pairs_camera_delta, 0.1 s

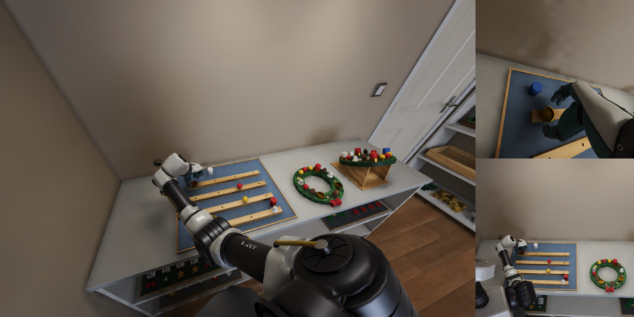R -225 111 800, -2 78 62, 24 -60 76, 51, tips 15 13 125, 24 79 126, 7 79 126, -10 40 66, -21 39 59. Base. Camera 1473, 2 -78 -62

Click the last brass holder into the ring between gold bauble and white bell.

position x=+0 y=+11 z=+10 rotation rx=+0.4 ry=-0.3 rz=+0.4 grip=-19 thumb thumb_x=+0 thumb_y=+9 thumb_z=+0 index index_x=+0 index_y=-12 index_z=+0 middle middle_x=+0 middle_y=-13 middle_z=+0 ring ring_x=+0 ring_y=+0 ring_z=+0 little little_x=+1 little_y=+0 little_z=+0 | base forward=+0 left=+0 turn_left=+0.0
